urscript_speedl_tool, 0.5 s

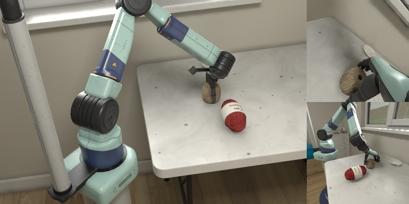R 162 1070 1439, 0 100 5, -6 -5 100, 95, tips 15 -9 124, 21 102 125, 4 102 125, -12 102 122, -28 101 104. Camera 1125, -4 61 79, 100 7 0

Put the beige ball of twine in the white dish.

speedl(in_tool([0.001, 0.000, 0.005, 0.00, 0.00, 0.00]), a=5)
rq_move(19)
set_thumb([0.000, 0.012, 0.000])
set_index([0.000, -0.013, -0.001])
set_middle([0.000, -0.012, 0.000])
set_ring([0.000, -0.012, 0.000])
set_little([0.000, -0.011, 0.006])
